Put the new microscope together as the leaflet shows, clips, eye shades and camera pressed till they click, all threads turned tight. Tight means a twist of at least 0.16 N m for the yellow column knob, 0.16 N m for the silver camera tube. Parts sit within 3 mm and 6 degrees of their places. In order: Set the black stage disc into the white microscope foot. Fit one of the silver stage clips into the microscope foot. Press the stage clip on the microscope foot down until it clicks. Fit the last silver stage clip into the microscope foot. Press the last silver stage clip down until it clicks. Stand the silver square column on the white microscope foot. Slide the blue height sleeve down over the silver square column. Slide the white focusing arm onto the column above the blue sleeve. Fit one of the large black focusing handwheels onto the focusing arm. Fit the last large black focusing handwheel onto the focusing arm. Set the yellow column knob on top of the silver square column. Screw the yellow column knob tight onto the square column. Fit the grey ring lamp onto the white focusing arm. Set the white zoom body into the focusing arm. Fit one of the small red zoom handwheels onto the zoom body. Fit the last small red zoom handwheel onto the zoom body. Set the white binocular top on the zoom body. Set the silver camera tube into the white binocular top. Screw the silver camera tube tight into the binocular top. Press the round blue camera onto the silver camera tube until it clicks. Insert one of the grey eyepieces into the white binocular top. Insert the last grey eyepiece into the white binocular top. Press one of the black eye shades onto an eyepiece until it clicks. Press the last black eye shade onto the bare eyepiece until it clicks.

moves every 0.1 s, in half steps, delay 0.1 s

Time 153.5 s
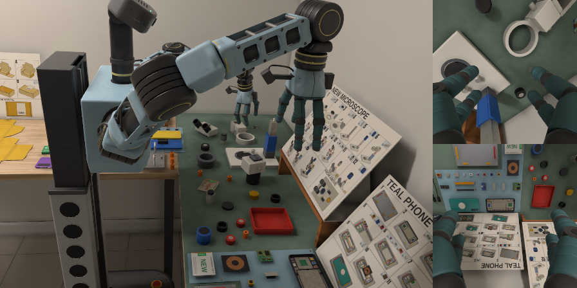C527 R549575421500600500487500599112t519434631i519566631m481566631r481434631e482550399 L545644601516598515555479581064t519540631i519460631m481460631r481540631e464590620

L500508629518572544500e530494485
L499516630515570544500e537492481
L495538612512560538500e536500482
L492556586508548531500e530512485
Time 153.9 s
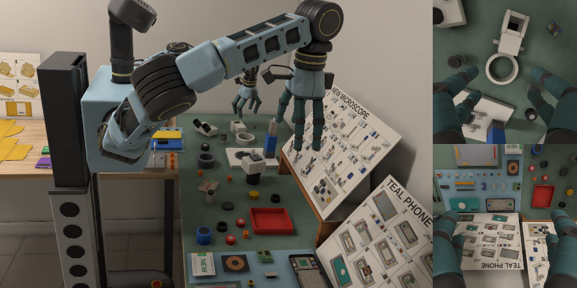C527 R549575421500600500487500599112t519434631i519566631m481566631r481434631e482550399 L545645621499598520585491551064t519540631i519460631m481460631r481540631e468589618

L490564555505532520500
L490560535504520510500
L493542518
L494522508
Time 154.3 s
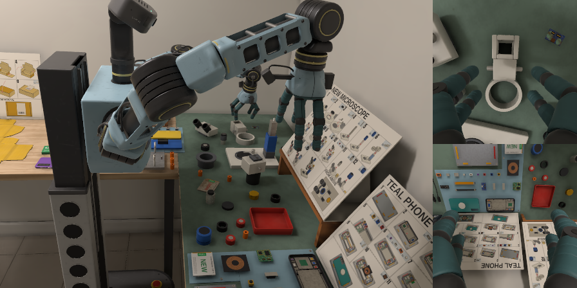C527 R549575421500600500487500599112t519434631i519566631m481566631r481434631e482550399 L544655631491597523594500535064t519540631i519460631m481460631r481540631e472591616

hold
L497502500
hold
hold
hold
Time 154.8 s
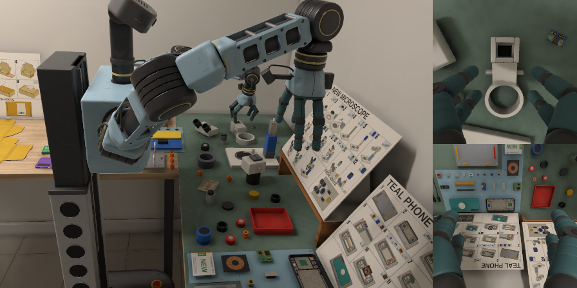C527 R549575421500600500487500599112t519434631i519566631m481566631r481434631e482550399 L543657631492597524594500534064t519540631i519460631m481460631r481540631e472592616

L497518503501500501500
L496538507
L493552510
L493552513
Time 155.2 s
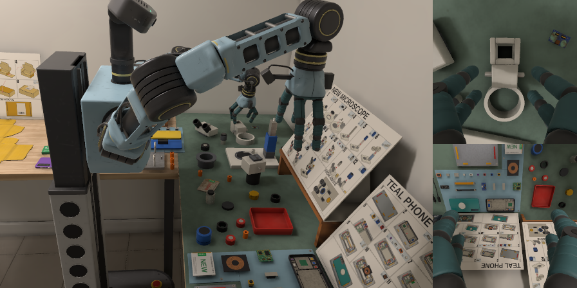C527 R549575421500600500487500599112t519434631i519566631m481566631r481434631e482550399 L543661632491597525594500534064t519540631i519460631m481460631r481540631e472593616

L493544513
L493536510
L494528506
L496522504
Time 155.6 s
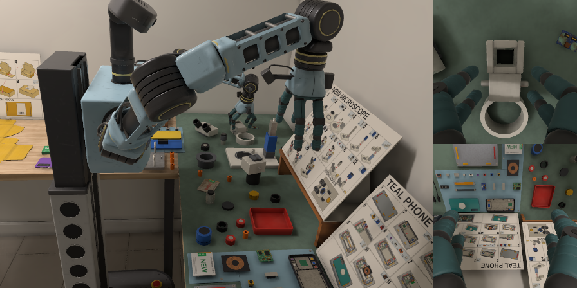C527 R549575421500600500487500599112t519434631i519566631m481566631r481434631e482550399 L542668634491597525594500534064t519540631i519460631m481460631r481540631e473596616

hold
hold
L497502500
hold
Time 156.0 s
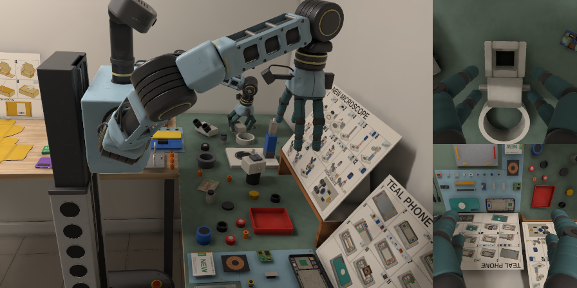C527 R549575421500600500487500599112t519434631i519566631m481566631r481434631e482550399 L542670634491597525594500534064t519540631i519460631m481460631r481540631e473597616

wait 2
L499498499t500488500i500512500m500512500r500488500
hold
Lt500488500i500512500m500512500r500488500
Lt500499500i500502500m500504500r500496500
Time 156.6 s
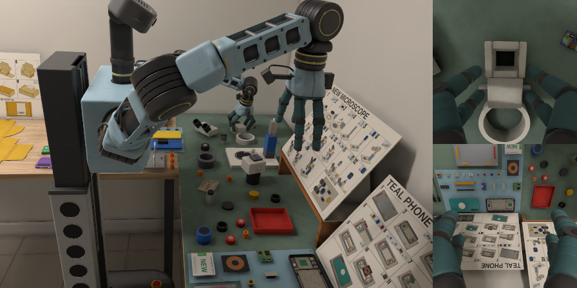C527 R549575421500600500487500599112t519434631i519566631m481566631r481434631e482550399 L542670634491597525594500534050t519532631i519466631m481465631r481535631e473597616

Lt500491498i500516496m500520496r500480496
Lt500480494i500531489m500535489r500465489
Lt500475491i500538484m500543483r500457483
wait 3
Lt500488497i500520495m500523495r500477495
Lt500500501i500499500m500500499r500501500
Lt500502500i500498500m500498500r500502500
Lt500504500i500496500m500495500r500505500
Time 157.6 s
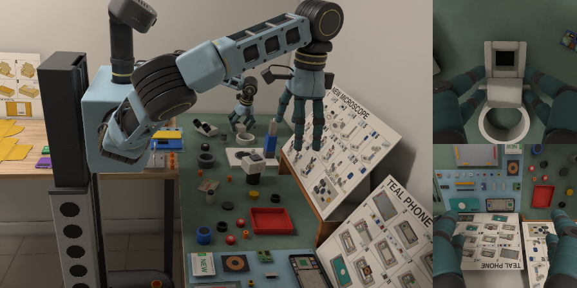C527 R549575421500600500487500599112t519434631i519566631m481566631r481434631e482550399 L542670634491597524594500534045t519530631i519470631m481465631r481535631e473597616

Lt500507500i500493500m500493500r500506500
Lt500507500i500493500m500498500
Lt500505501i500495500
Lr500501500
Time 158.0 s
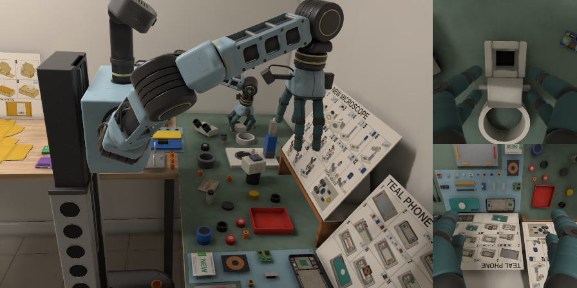C527 R549575421500600500487500599112t519434631i519566631m481566631r481434631e482550399 L542670634491597525594500534058t519537630i519463631m481460631r481540632e473597616

L499498499r500498499
L499498496t500499500r500498500
L500496494
Lr500499500
hold
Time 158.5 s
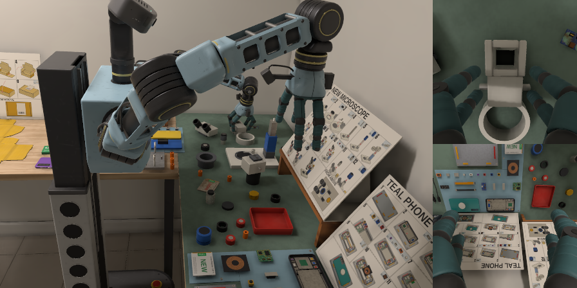C527 R549575421500600500487500599112t519434631i519566631m481566631r481434631e482550399 L542670634491596525594500534060t519538631i519462631m481461631r481539631e473597616

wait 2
Lt500488500i500512500m500512500r500488500
hold
Lt500488500i500512500m500512500r500488500
Lt500498499i500504499m500504499r500496499
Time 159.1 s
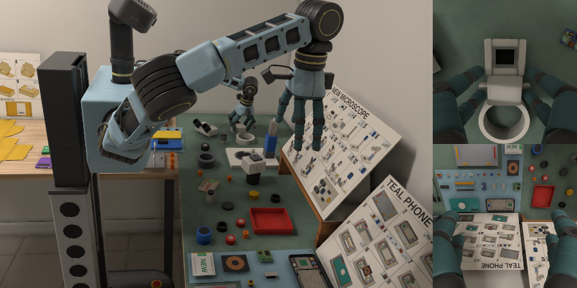C527 R549575421500600500487500599112t519434631i519566631m481566631r481434631e482550399 L542670634491597525594500534046t519531631i519469631m481468632r481531631e473597616

Lt500488496i500519495m500517495r500484495
L497500497t500478492i500534487m500531488r500470488
Lt500473490i500539482m500537483r500464483
Li500539483m500536484r500465484
L497484497t500475491
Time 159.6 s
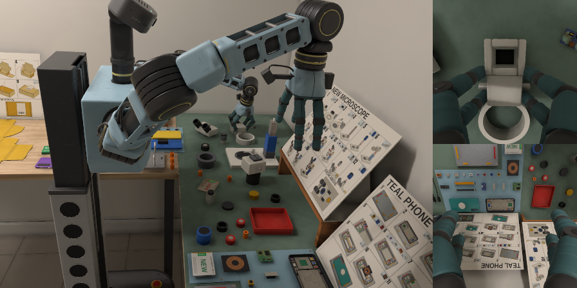C527 R549575421500600500487500599112t519434631i519566631m481566631r481434631e482550399 L542670634491597525594500534042t519529630i519471631m481473631r481526630e473597616

L499460499r500466485
L502436487497508500500
L507418468494524500500
L512408446491540503500
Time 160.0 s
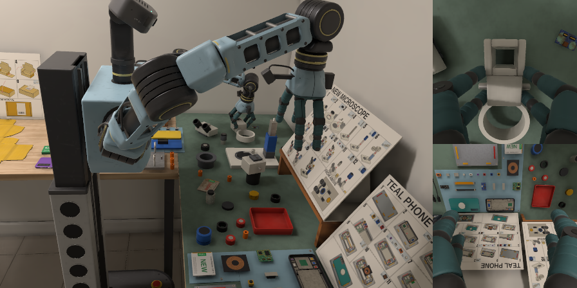C527 R550575421500600500487500599112t519434631i519566631m481566631r481434631e482550399 L543665633491597524595500532042t519529630i519471631m481473631r481526630e472595616

L518408432491554503500
L519414428491562503500
L518422429490566501500
L515428432490568501500
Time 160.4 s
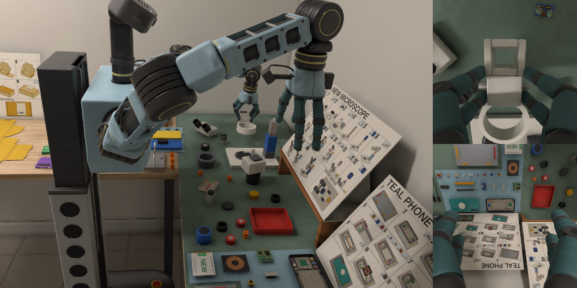C527 R549575421500600500488500599112t519434631i519566631m481566631r481434631e482550399 L546651623497598521600502504042t519529630i519471631m481473631r481526630e471591617

L515430435492568500500e503472494
L513434436493570499500
L515436438494570500500
L515440438496568499500
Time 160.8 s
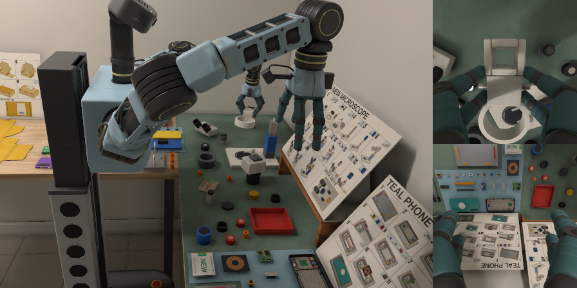C527 R549575421500600500487500599112t519434631i519566631m481566631r481434631e482550399 L549641613504598517594502466042t519528630i519471631m481473631r481526630e470587616

L516444436497568497500
L516446434499568496500
L516446434499568496500
L516444431500568494500
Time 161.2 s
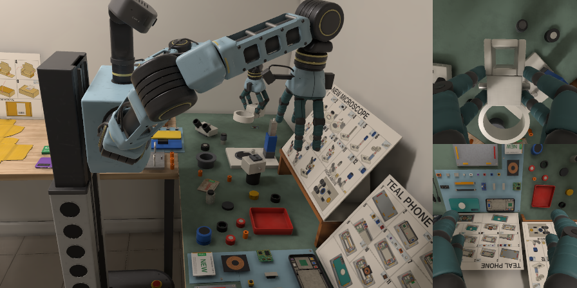C527 R549575421500600500487500599112t519434631i519566631m481566631r481434631e482550399 L552632603511599513574500433042t519528630i519471631m481473631r481526630e471585615

L518446427500568494500
L519446422501570493500
L521444415503568492500
L522444411504564490500
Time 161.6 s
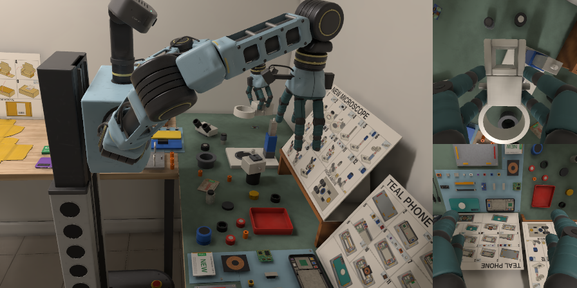C527 R549575421500600500487500599112t519434631i519566631m481566631r481434631e482550399 L556624591518598507544499410042t519528630i519471631m481473631r481526630e474582613

L522446411506556492500
L518464424504542493500
L510494448501526496500e519488482
L504514470e513498490
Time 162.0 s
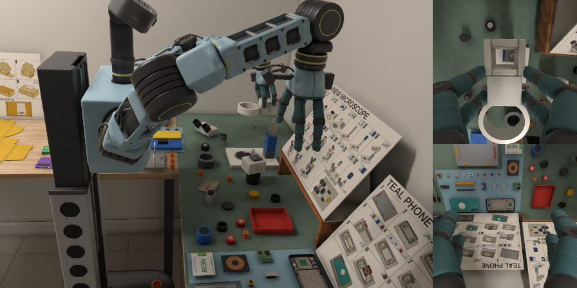C527 R549575421500600500487500599112t519434631i519566631m481566631r481434631e482550399 L560617578524597504515500401042t519528630i519471631m481473631r481526630e478579609

hold
hold
hold
hold
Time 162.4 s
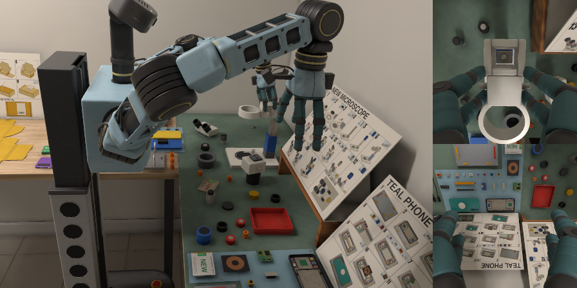C527 R549575421500600500487500599112t519434631i519566631m481566631r481434631e482550399 L560620575524597503512500401042t519528630i519471631m481473631r481526630e480579608

L496498499
L494502500501500499500
L493506501
L493508501
L496510501501500499500
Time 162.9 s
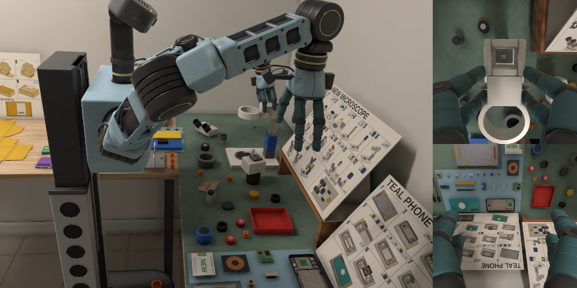C527 R549575421500600500487500599112t519434631i519566631m481566631r481434631e482550399 L560621575525597503512500401042t519528630i519471631m481473631r481526630e479580609

L496510501
L497510500
L497508500
L497508500
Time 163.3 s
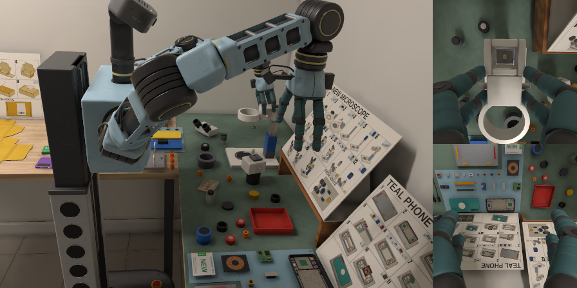C527 R549575421500600500487500599112t519434631i519566631m481566631r481434631e482550399 L560623575525597504512501401042t519528630i519471631m481473631r481526630e479580609

L497508500
L496510499
L496508499
L496508499
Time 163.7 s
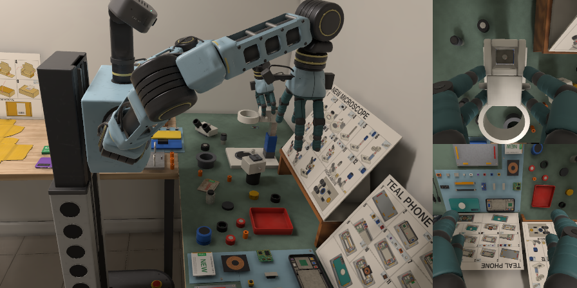C527 R549575421500600500487500599112t519434631i519566631m481566631r481434631e482550399 L560625575525597504512501401042t519528630i519471631m481473631r481526630e479581610

L497508500
L497508500
L497508500
hold
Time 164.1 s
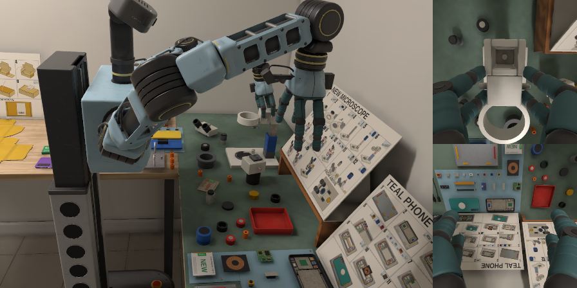C527 R549575421500600500487500599112t519434631i519566631m481566631r481434631e482550399 L560627575525597504512501401042t519528630i519471631m481473631r481526630e479582610

hold
hold
hold
L497516500
L497534500
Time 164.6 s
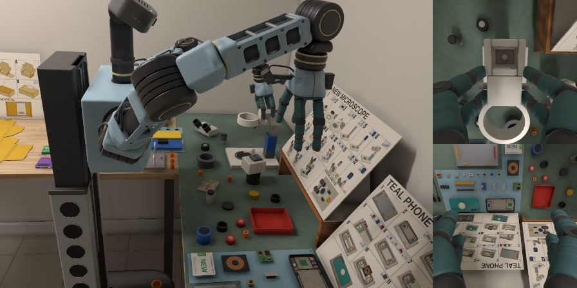C527 R549575421500600500487500599112t519434631i519566631m481566631r481434631e482550399 L560627575525597504512501401042t519528630i519471631m481473631r481526630e479582610

L496548499
L496548499
L496542499
L497532500
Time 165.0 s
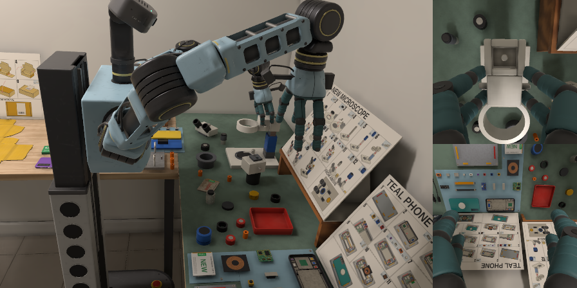C527 R550575421500600500487500599112t519434631i519566631m481566631r481434631e482550399 L560635575525597504512501401042t519528630i519471631m481473631r481526630e479585611

L497524500
L497516500
L497510500
L497506500
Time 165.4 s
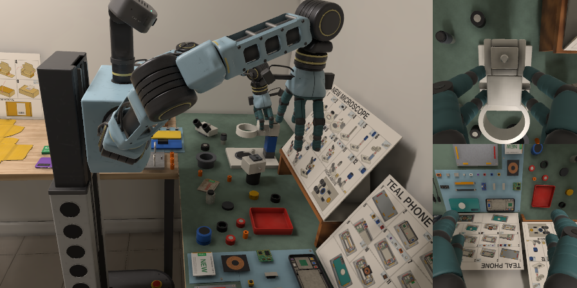C527 R549575421500600500487500599112t519434631i519566631m481566631r481434631e482550399 L560640575525597504512501401042t519528630i519471631m481473631r481526630e479586611

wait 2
L497500500t500481495i500531489m500528490r500474491
Lt500494499i500511498m500510498r500491498
Lt500501500i500499500m500499500r500501500
Lt500503500i500497500m500497500r500503500
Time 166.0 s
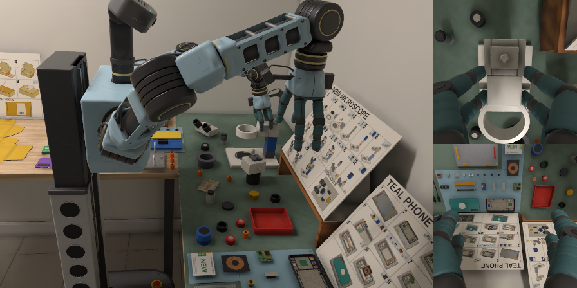C527 R549575421500600500487500599112t519434631i519566631m481566631r481434631e482550399 L560640575526597504512501401043t519529630i519470631m481472631r481527630e479587611

Lt500505500i500495500m500495500r500505500
Lt500506500i500495500m500493500r500508500
hold
Lt500502500i500498500m500496500r500507500
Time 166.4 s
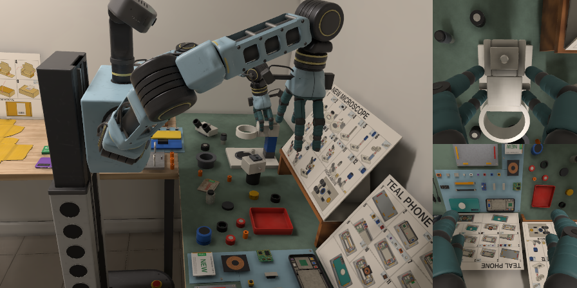C527 R549575421500600500487500599112t519434631i519566631m481566631r481434631e482550399 L560640575525597504512501401052t519534630i519466631m481468631r481531630e479587611

Lt500500501r500505501
Lr500501501
hold
Lr500498500
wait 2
